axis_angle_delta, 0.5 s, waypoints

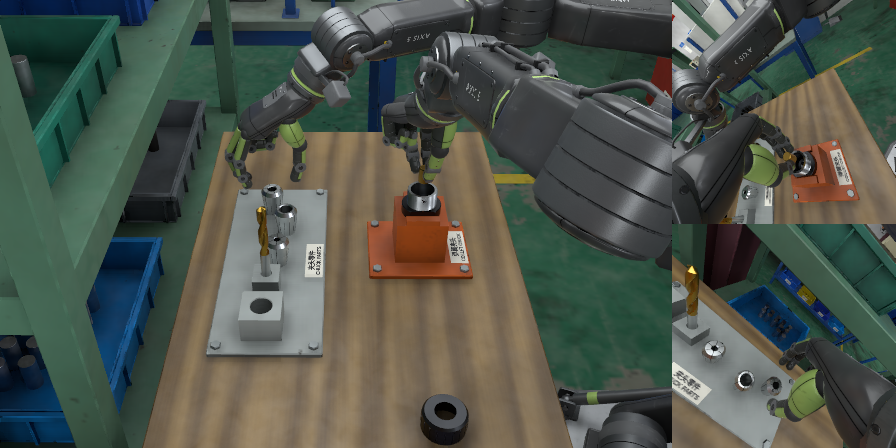R 619 144 76, 0 0 -100, 86 51 0, 54, tips 15 12 124, 24 81 125, 6 81 125, -10 40 66, -21 39 59. L 396 133 143, 1 -3 -100, -65 76 -2, 9, tips 15 -34 124, 24 -58 126, 7 -57 125, -9 -41 61, -21 -40 56. Base. Camera 191 888 655, 32 -72 -62, -92 -40 0

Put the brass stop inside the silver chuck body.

right position: 0.0 0.0 0.0; thumb: 0.0 0.0 0.0; index: 0.0 0.0 0.0; middle: 0.0 0.0 0.0; ring: -0.1 0.0 0.0; little: 0.0 0.0 0.0
left position: 0.1 0.2 -1.8; rotation: -0.82 -0.58 0.00 2.1; gripper: 0.0; thumb: 0.0 -0.3 0.0; index: 0.0 0.1 -0.1; middle: -0.1 0.2 0.0; ring: 0.0 0.0 0.0; little: 0.0 0.0 0.0
base: 0.0 0.0 0.0
